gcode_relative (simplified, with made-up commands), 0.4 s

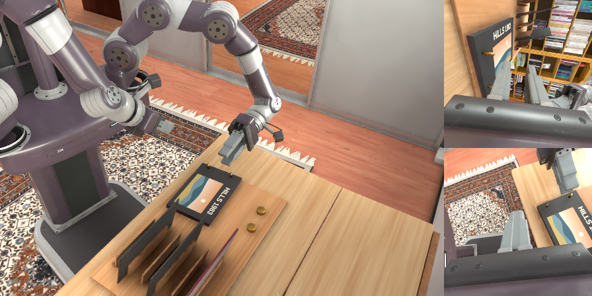R 303 124 164, -2 71 -71, 100 2 0, 0. L 425 216 78, 15 -96 -23, -7 -24 97, 25. Base. Camera 922 -336 741, -52 56 -65, 73 69 1

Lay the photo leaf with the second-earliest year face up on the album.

T1 G91 G1 X0.0 Y0.0 Z0.0 A0.0 B0.0 C0.0 S0.3
T2 G91 G1 X19.9 Y-21.3 Z30.2 A1.4 B-15.7 C-2.8 S24.8
